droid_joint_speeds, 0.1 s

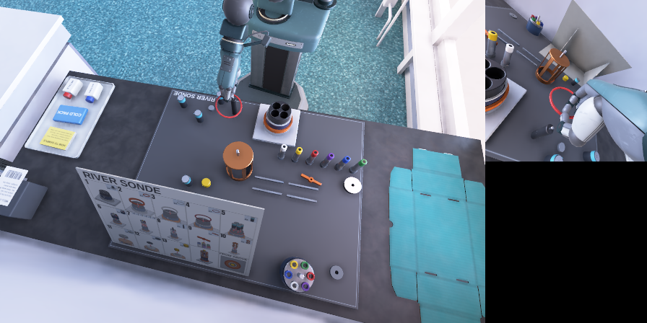R joints 2 1 132 9 -1, 502 2 132, 0 -1 -100, 100 -2 0, 0, tips 17 37 106, 19 52 108, 7 44 64. Torso joints 484. Base. Camera 909 216 732, -33 -15 -93, -36 93 -2

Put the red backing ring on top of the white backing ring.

[-0.50, -0.17, 0.16, 0.06, 0.05, 1.00, 0.000, 0.000, 0.000, 0.000, 0.000, 0.000, 0.000, 0.000, 0.000, 0.000, 0.000, 0.000, 0.00]
